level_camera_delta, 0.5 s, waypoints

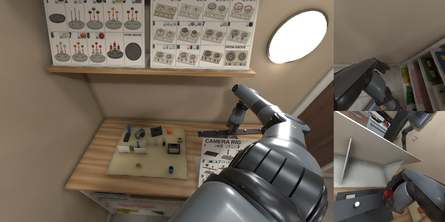R 399 597 493, -1 100 0, -65 -1 -76, 21, tips 17 30 122, 25 66 124, 6 69 124, -13 41 61. L -358 928 -129, 41 60 69, 81 -59 3, 96, tips 17 13 122, 29 -106 123, 6 -107 125, -18 -107 121. Base. Head -40 42. Camera 1654, 0 67 74, 100 0 0

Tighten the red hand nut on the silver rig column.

R496499500499526498485t503531487i499486496m500481493r500501496 L500500500 B500500500
